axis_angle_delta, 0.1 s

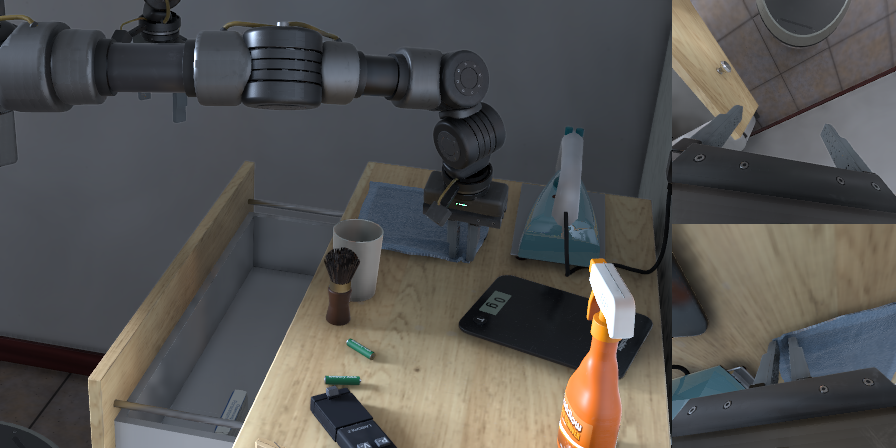R 625 -593 857, 21 14 -97, -56 83 0, 14. L 457 -9 917, 0 0 -100, 0 100 0, 110. Camera -420 -1598 1632, 56 69 -46, 80 -60 5

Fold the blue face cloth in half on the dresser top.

right position: -0.2 0.3 -0.2; rotation: -0.66 -0.54 -0.52 0.1; gripper: 1.2
left position: 0.0 -0.1 0.0
